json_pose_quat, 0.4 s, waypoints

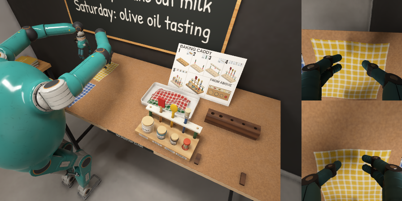R 615 17 73, 0 0 -100, -100 -4 0, 44, tips 0 -31 146, 12 30 147, -12 30 147. L 613 215 78, 1 0 -100, 100 3 1, 43, tips 0 31 146, 12 -29 147, -12 -30 147. Base. Camera -196 -829 828, 61 35 -71, 50 -87 0
{"right": {"position": [0.615, 0.017, 0.073], "rotation": [0.000, 0.721, -0.693, 0.003], "gripper": 0.044, "thumb": [0.000, -0.031, 0.146], "index": [0.012, 0.030, 0.147], "middle": [-0.012, 0.030, 0.147]}, "left": {"position": [0.613, 0.215, 0.078], "rotation": [0.004, 0.698, 0.717, 0.002], "gripper": 0.043, "thumb": [0.000, 0.031, 0.146], "index": [0.012, -0.029, 0.147], "middle": [-0.012, -0.030, 0.147]}, "base": [0.000, 0.000, 0.000]}

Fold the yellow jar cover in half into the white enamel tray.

{"right": {"position": [0.615, 0.030, 0.057]}, "left": {"position": [0.612, 0.228, 0.064], "rotation": [0.003, 0.697, 0.717, 0.003], "index": [0.012, -0.030, 0.147]}}
